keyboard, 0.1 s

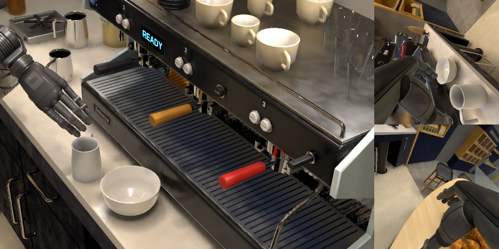R -1025 652 858, 0 100 0, 65 0 -76, 114, tips 18 -13 147, 25 124 148, 5 125 149, -15 125 145, -33 123 122. L -269 868 1329, 52 81 28, -52 3 86, 98, tips 18 1 148, 25 -114 149, 5 -115 149, -15 -116 145, -33 -116 126. Camera 1041, 2 55 84, 100 -4 0

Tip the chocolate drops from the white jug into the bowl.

L> a3 f13 s3 i2 e1 l2 z3
